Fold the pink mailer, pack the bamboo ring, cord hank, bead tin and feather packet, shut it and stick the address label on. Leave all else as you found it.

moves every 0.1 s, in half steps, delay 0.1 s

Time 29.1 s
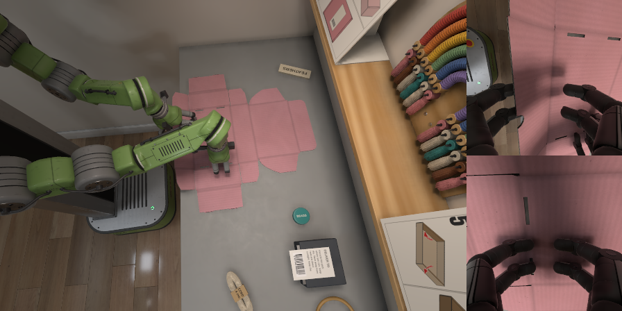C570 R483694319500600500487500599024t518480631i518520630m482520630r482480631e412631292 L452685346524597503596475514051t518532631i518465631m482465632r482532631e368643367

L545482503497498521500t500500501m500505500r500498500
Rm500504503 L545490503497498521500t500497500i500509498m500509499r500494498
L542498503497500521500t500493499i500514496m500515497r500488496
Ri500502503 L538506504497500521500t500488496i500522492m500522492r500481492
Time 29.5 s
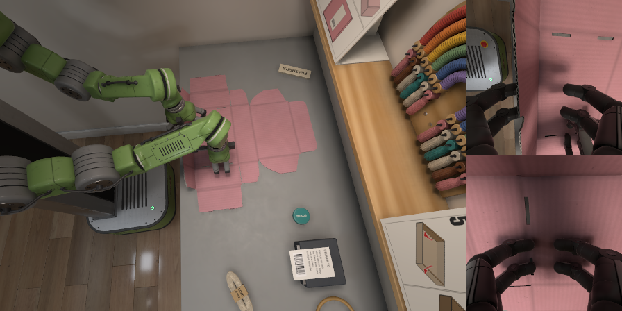C570 R484694319500600500487500599024t518480631i518520630m482521631r482480631e412631292 L460682347509600502599491514046t518530631i518468631m482467631r482529630e383637364

Rt500498502 L532510504497500515500t500491497i500516495m500517494r500487495
L530510504t500491497i500514496m500514495r500490498
R493522495498498501500 L525510502t500497500i500504500m500506499r500499502
L520512502500498500500t500498501i500502501m500503501r500501503
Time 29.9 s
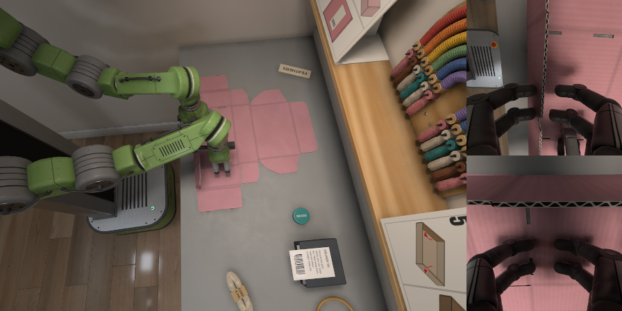C570 R484694319500600500487500599024t519480631i518520631m482521631r482479631e412631292 L465684348500600500599500514018t518518627i518485626m482483626r482513625e392634364

L514510501t500501502i500498503m500499503r500504504
L507510502t500503503i500494505m500495505r500507505
L502508499t500501502i500497503m500498503r500502503
Rt500497502 L496508498t500499501i500498502m500499503r500501501
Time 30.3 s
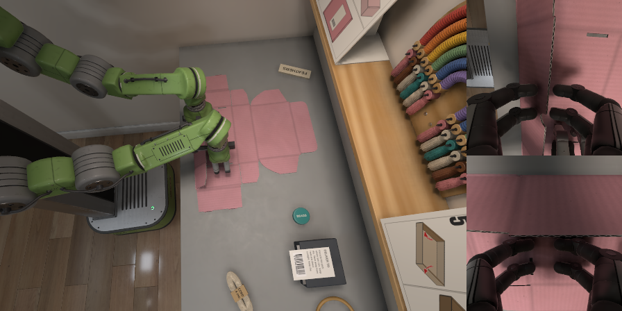C570 R484694319500600500487500599024t519480631i518520631m482521631r482479631e412631292 L468686348500600500599500514021t518519630i518482630m482481629r482518630e393634364

L490502498m500500501
Rm500503503 L480496496t500496499i500505498m500504499r500496498
L472490495t500496498m500505498r500495498
L464490494i500505498
